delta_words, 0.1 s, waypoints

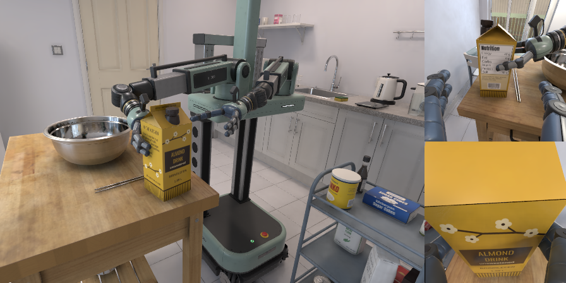R -123 252 630, 65 39 -66, -71 0 -70, 88, tips 0 -53 145, 12 52 147, -12 52 147. L 5 221 734, -69 23 -69, -70 0 71, 126, tips 0 75 145, 12 -74 147, -12 -74 147. Camera 386, 2 36 93, 100 -5 0

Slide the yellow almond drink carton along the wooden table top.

R right 1 down 1 tipaway 0 close 15t500509500i500492500m500492500 L right 0 tipright 1
